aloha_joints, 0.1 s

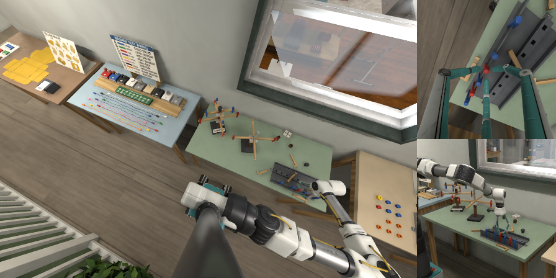R joints 51 95 -83 110 80 -58 20, 342 -593 86, 0 0 -100, 100 -2 0, 32, tips 0 -22 199, 19 11 199, -19 11 199. Torso joints 422. Base. Camera 34 10 1179, 35 16 -92, 39 -92 -1
[0.882, 1.658, -1.445, 1.928, 1.401, -1.016, 0.344, 0.18, 0.000, -0.022, 0.199, 0.019, 0.011, 0.199, -0.019, 0.011, 0.199, 0.422, 0.000, 0.000, 0.000]

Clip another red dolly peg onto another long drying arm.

[0.870, 1.650, -1.455, 1.921, 1.388, -0.994, 0.350, 0.18, 0.000, -0.022, 0.199, 0.019, 0.011, 0.199, -0.020, 0.011, 0.199, 0.422, 0.000, 0.000, 0.000]
